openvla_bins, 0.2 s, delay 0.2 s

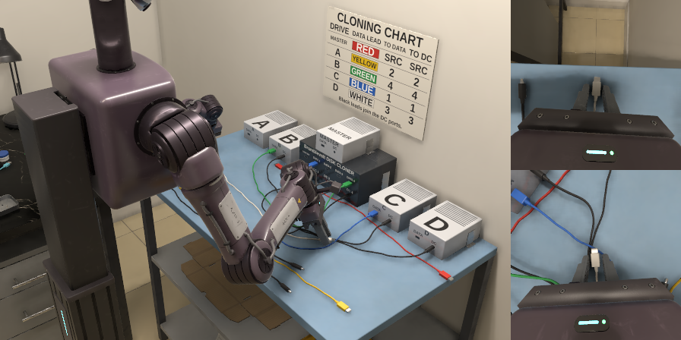R 193 183 1586, 42 82 40, -20 51 -84, 25. L -194 -77 2032, -23 60 77, 83 -29 47, 25. Base. Camera 995, -1 -86 -52

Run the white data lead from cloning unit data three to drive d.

128 128 128 128 128 128 0 128 128 128 129 128 128 0 128 128 128
